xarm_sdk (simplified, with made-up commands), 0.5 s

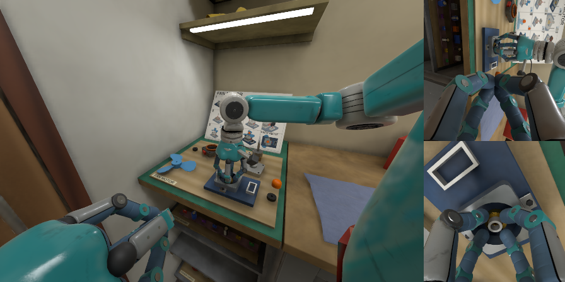R 363 -352 948, 0 -2 -100, 87 50 -1, 23, tips 0 -18 124, 17 0 123, 0 18 124, -18 0 123. L 265 -92 1077, 46 -76 -46, 74 4 67, 3, tips 0 8 122, 7 0 122, 0 -8 123, -7 0 122. Base. Head -44 24. Camera 142 -64 1229, 66 -63 -41, -69 -72 0
right.set_servo_cartesian([362.8, -351.7, 947.9, -179.4, 0.8, 120.0])
right.set_gripper_position(152)
right.move_thumb(0.0, -17.5, 123.6)
right.move_index(17.3, 0.0, 123.1)
right.move_middle(0.0, 18.4, 123.8)
right.move_ring(-17.8, 0.0, 123.4)
left.set_servo_cartesian([264.7, -91.9, 1077.4, 124.6, 35.4, 53.4])
left.set_gripper_position(17)
left.move_thumb(0.0, 8.4, 122.0)
left.move_index(7.3, 0.0, 122.1)
left.move_middle(0.0, -7.5, 122.6)
left.move_ring(-7.2, 0.0, 122.1)
base.move(0.0, 0.0, 0.0)
head.move(-43.8, 24.2)

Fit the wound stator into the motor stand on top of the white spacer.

right.set_servo_cartesian([368.9, -354.5, 981.2, -179.4, 0.8, 120.5])
right.set_gripper_position(534)
right.move_thumb(0.0, -49.7, 123.2)
right.move_index(49.7, 0.0, 123.1)
right.move_middle(0.0, 50.2, 123.3)
right.move_ring(-49.9, 0.0, 123.4)
left.set_servo_cartesian([264.8, -91.9, 1077.4, 124.6, 35.4, 53.3])
left.set_gripper_position(0)
left.move_thumb(0.0, 6.4, 120.9)
left.move_index(3.8, 0.0, 120.2)
left.move_middle(0.0, -3.3, 120.4)
left.move_ring(-3.8, 0.0, 120.2)
head.move(-43.7, 24.1)
